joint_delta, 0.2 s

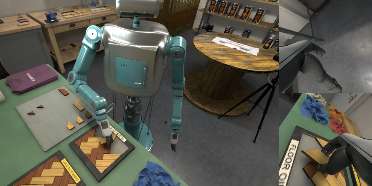R joints 30 24 -57 100 20 -61 26, 427 -45 870, -1 1 -100, 83 56 0, 32, tips 16 23 124, 24 70 125, 7 70 125. L joints -15 14 0 55 0 -20 0, 152 391 576, -34 24 -91, -94 -1 34, 96, tips 15 12 123, 21 -106 124, 4 -106 125. Torso joints 414. Base. Camera 886 191 1680, -74 -12 -66, -22 97 7

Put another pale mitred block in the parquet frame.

R498366512396354449622485t500506499i500496499m500498499 B500500500
